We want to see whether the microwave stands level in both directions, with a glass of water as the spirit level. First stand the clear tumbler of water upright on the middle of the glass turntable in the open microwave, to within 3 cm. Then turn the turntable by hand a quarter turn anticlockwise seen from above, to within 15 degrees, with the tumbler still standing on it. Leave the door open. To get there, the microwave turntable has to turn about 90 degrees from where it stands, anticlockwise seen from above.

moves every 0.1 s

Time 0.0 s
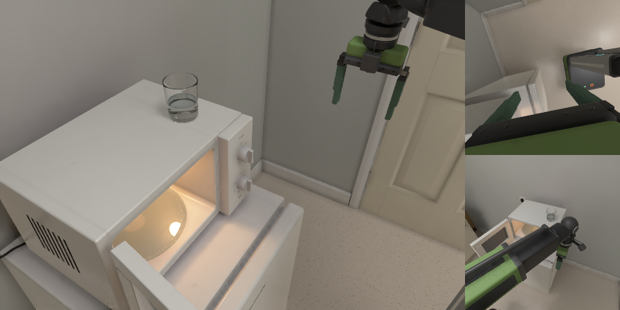C540 R573613426500600500584500446110e586545404

hold
R498500502502499500500
R494500505504497501500
R489499509508494501500
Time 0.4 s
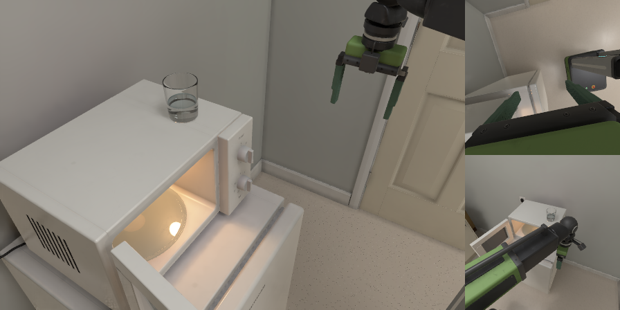C540 R572613427500600503586502448110e586545404

R483498513512491501500
R479496516516489502500
R475493517517487502500
R473491517518487502500
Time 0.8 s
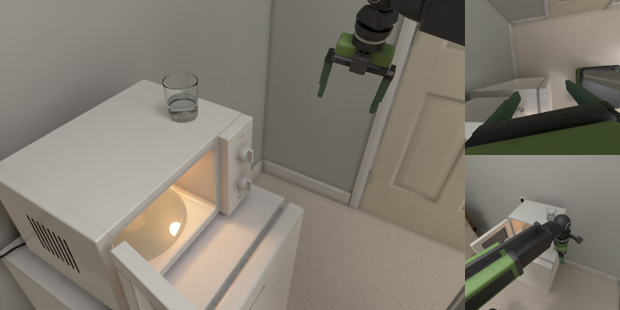C540 R565611432496598521592512462110e582545399

R471489516518487502500
R469486515518487503500
R468484514518487503500
R466482512518487503500
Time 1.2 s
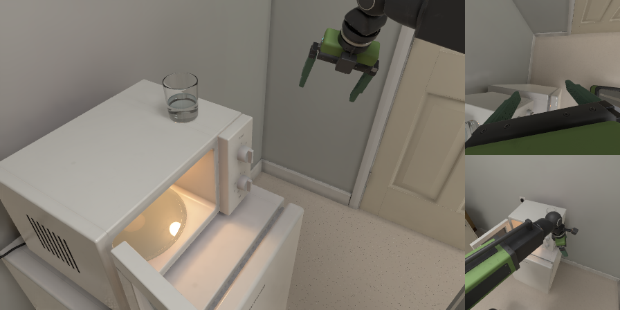C540 R554606438489591540596521481110e577545392

R465480510518487502500
R464478508518487502500
R464476507518487503500
R463474505518486503500
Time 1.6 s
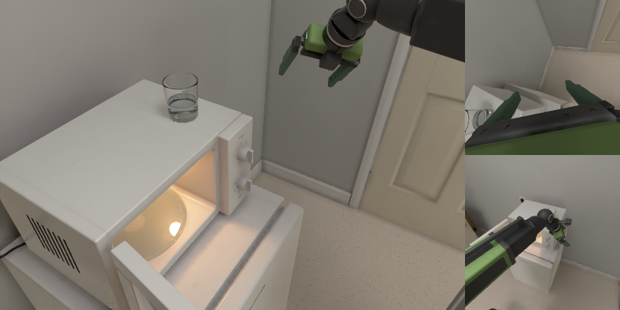C540 R541599441479580557597525502110e572545385

R462473503518487503500
R461472500518487502500
R460470497518487503500
R459469494518486503500
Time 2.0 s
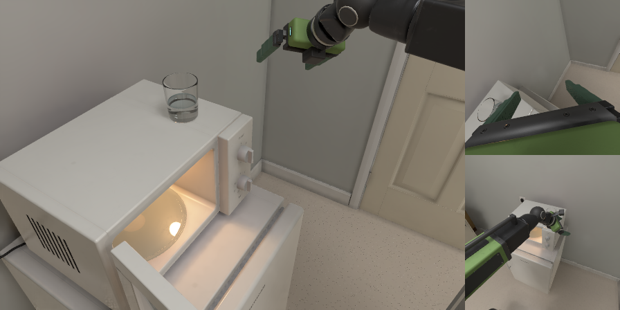C540 R527589441466565568594524523110e567545379

R459468492518487503500
R459467490518487502500
R459466487518487503500
R459466484518486503500
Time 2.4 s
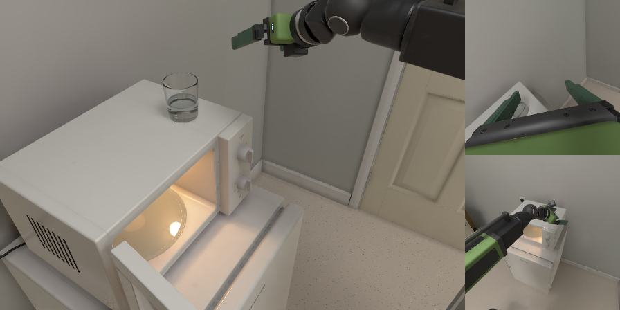C540 R512578438453548574588520543110e562545372

R459465481518486503500
R459465478518487502500
R459465476518487503500
R460466473518487503500
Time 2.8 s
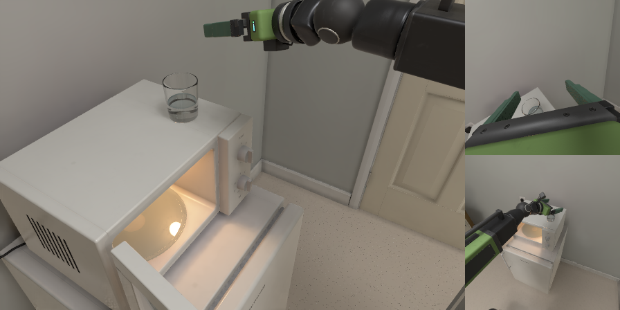C540 R497566430440531574579510560110e558545366

R463467472517487503500
R469472475514489502500
R477479480511492502500
R485486487507495501500
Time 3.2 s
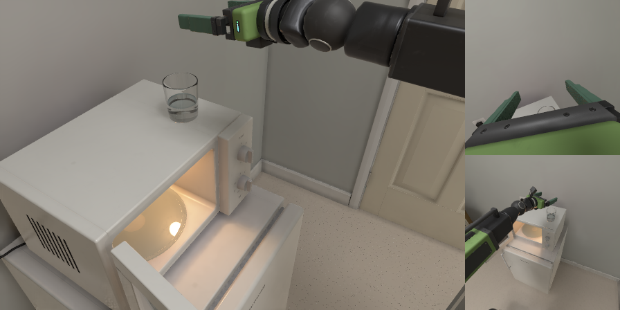C540 R487557422431517570571501570110e554545361

hold
R498497498
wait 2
R500500500
R500503500e501503501
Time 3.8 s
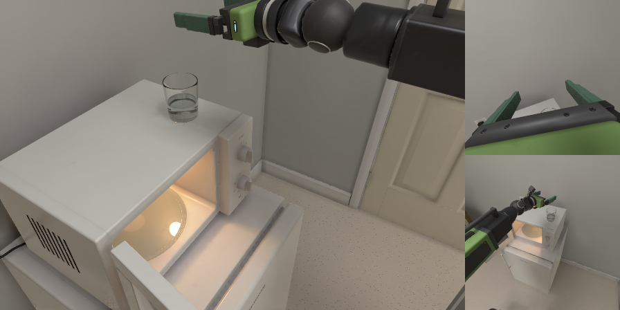C540 R486556421430516569570500571110e553545360

R500508500e501508501
R500514500e501515501
R500520500e500520500
R500526500e500524501
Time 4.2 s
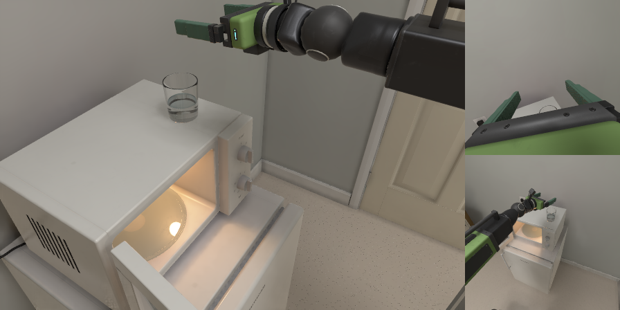C540 R486560421430516569570500571110e553550360

R500532500e500526501
R500533500e500527501
R500531499e500527501
R500530499e500527500
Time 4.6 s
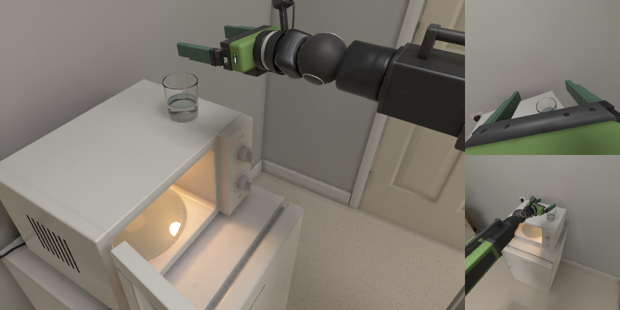C540 R486571421430517569570500571110e553559360

R500529499e500527500
R499528500e500527501
R499530500e500527501
R500530500e500527501
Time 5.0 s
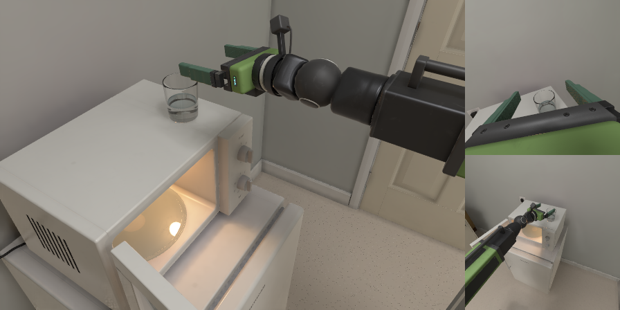C540 R486581421430517569570500571110e553569360

R500529500e501527500
R500529500e501527500
R500529500e500527500
R500529499e500527500
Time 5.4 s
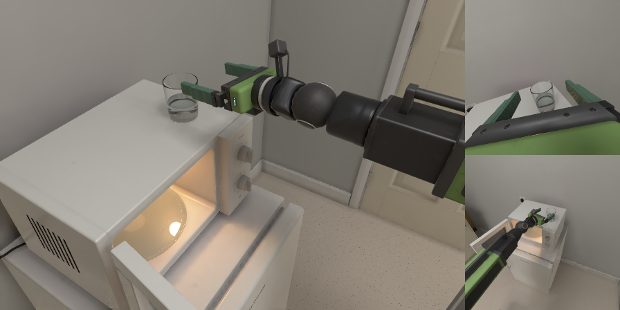C540 R486591421430517569570500571110e553579360

R500528499e501527500
R500528499e500527500
R500529500e500527501
R500529500e500527501
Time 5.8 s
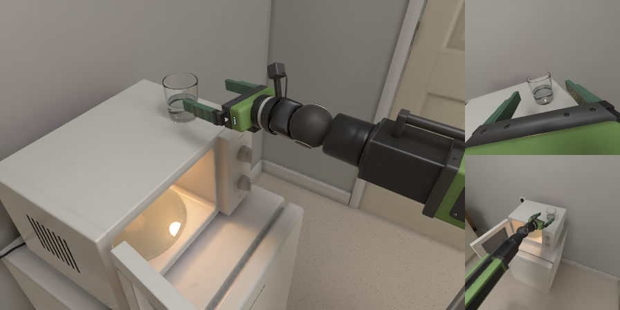C540 R486601421430517569570500571110e553589360

R500526500e500527501
R499521500e501525500
R499514500e500517500
Re500509500
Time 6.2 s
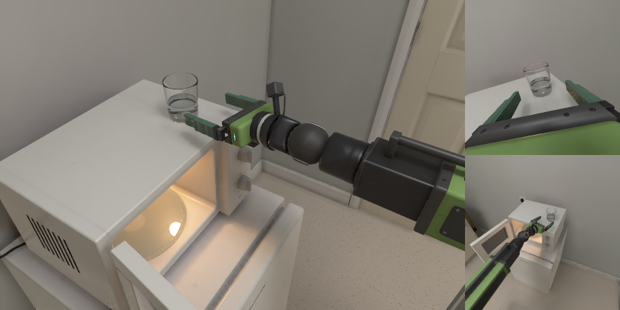C540 R486609421430516569570500571110e553598360

R500502499
hold
hold
hold
R493500503500499500500
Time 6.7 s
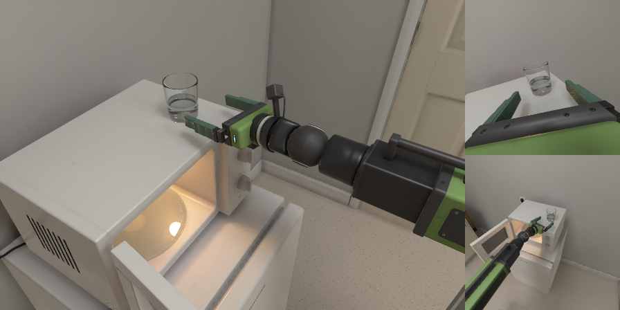C540 R486609421430516569570500571110e553599360

R486501508
R477502515500498500500
R471502520
R468501525
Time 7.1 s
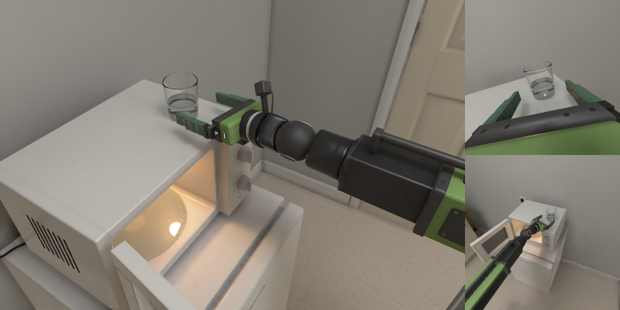C540 R479610425429516568569500572110e547599365

R468500528499500500493
R472500526
R477500522500500500493
R482499516500500499493
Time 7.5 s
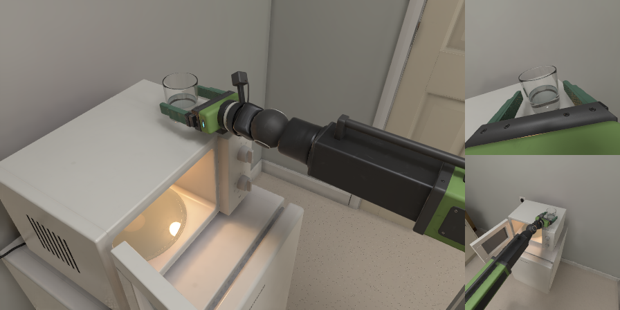C540 R469610435429516568569500572099e537599374

R486499512
R492499507
R496500503
hold
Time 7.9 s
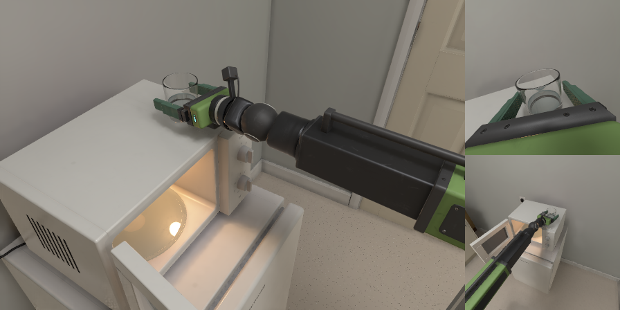C540 R465610438429517568569500572096e533599378

R500500500500500500493
hold
R500500500500500500493
hold
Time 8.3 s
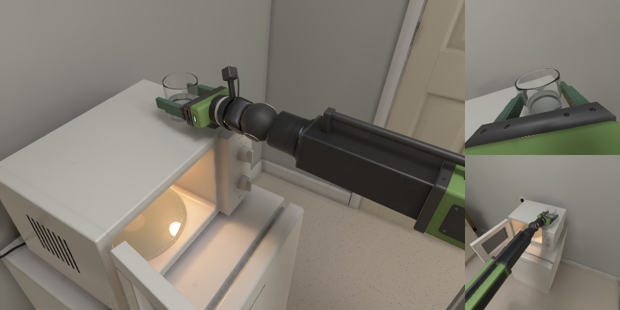C540 R465610438429517568569500572082e533599378

R500500499500500500493
hold
R500500499500500501493
hold
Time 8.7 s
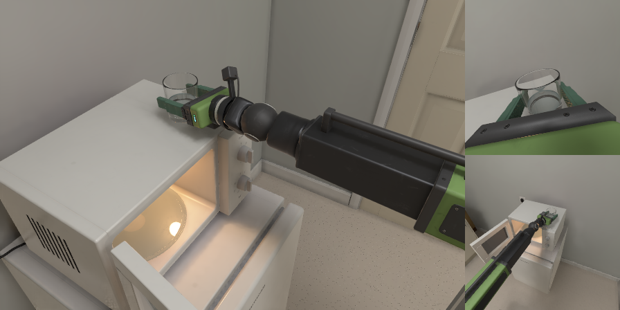C540 R465610438429517568569500572076e533599378

hold
hold
R500494500502500502500
R500489499503500504500
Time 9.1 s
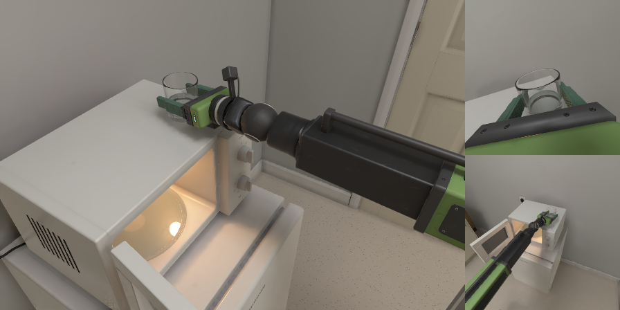C540 R465609438429516568569500572076e533599378

R501487493504499504500
R503489485504498504500
R505492473
R508496463501497501500
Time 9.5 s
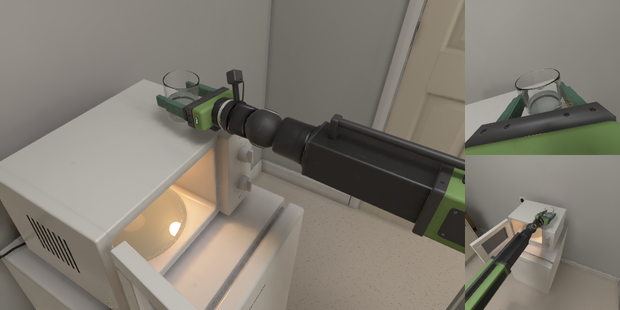C540 R466606432427510567568500574076e535599374

R510497452500496500500
R511498445500495500500
R511499441500495500500
R512500440500495500500
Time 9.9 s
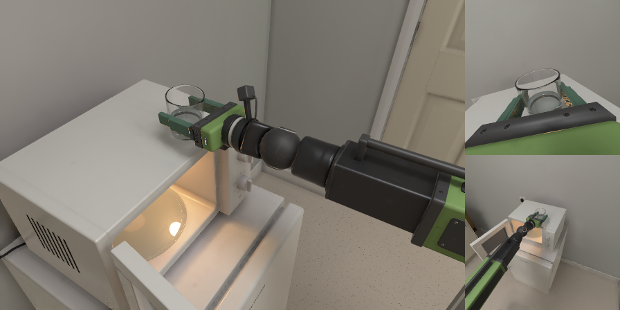C540 R469606415424510564564500577076e542599359

R512500439500495500500
R512500439500494500500
R512500440500494500500
R512500441500495500500
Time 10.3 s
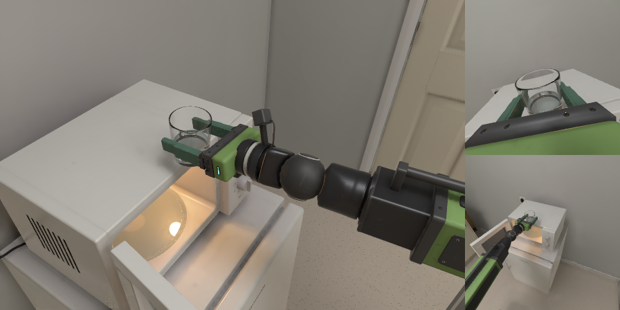C540 R474606391419510558558500581076e550599343

R511500445500495500500
R510500451500496500500
R507500461500496500500
R504500473
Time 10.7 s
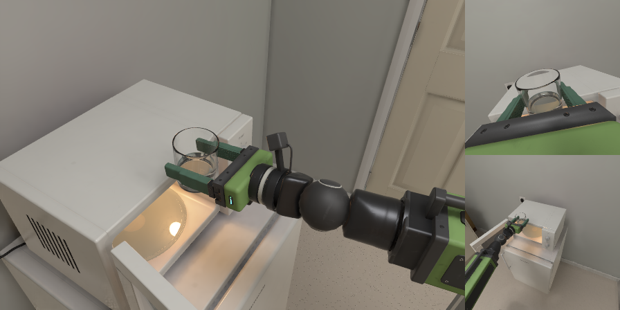C540 R477606374416510554554500584076e556599330

R502500485
hold
hold
hold
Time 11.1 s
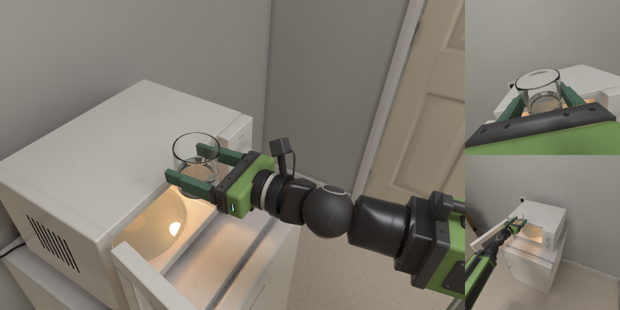C540 R478606372416510554554500584076e557599327

R500500500
R500502500e500503501
R500507500e500508500
R500513500e500514500
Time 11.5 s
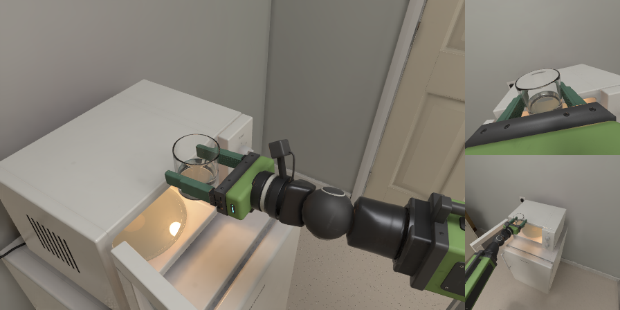C540 R478607372416510553554500584076e557600327

R500520500e500520500
R500525499e500524500
R500530499e500527500
R500533499e500527501
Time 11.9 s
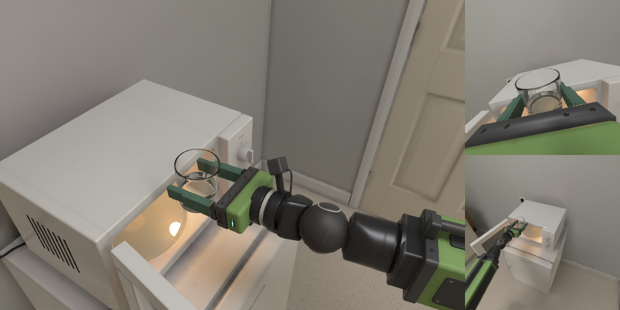C540 R478616372416511553554500584076e557608327

R500533500e500527501
R500530500e500527501
R500530500e500527501
R500529499e501527500
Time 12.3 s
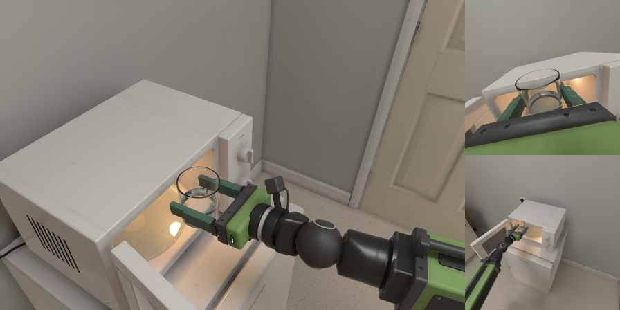C540 R478626372416512553554500584076e557618327

R501529499e501527500
R501528499e501527500
R500528500e500527501
R500529500e500527501
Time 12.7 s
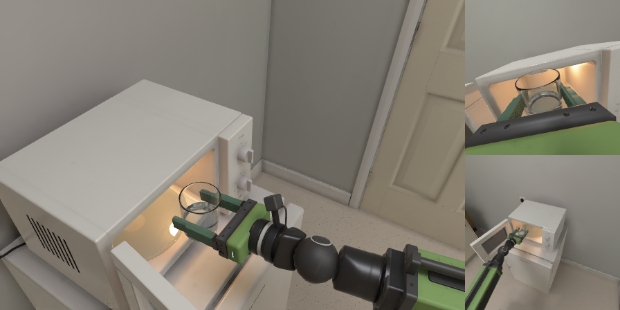C540 R478637372416511553554500584076e557628327

R500529500e500527501
R500529500e500527500
R500529500e500527500
R500529500e500527500
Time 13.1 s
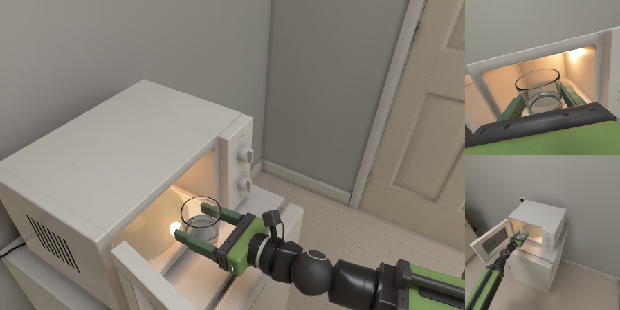C540 R478647372416512553554500584076e557638327

R500528499e500527500
R500529499e500527500
R500527499e501527500
R500523500e501527500
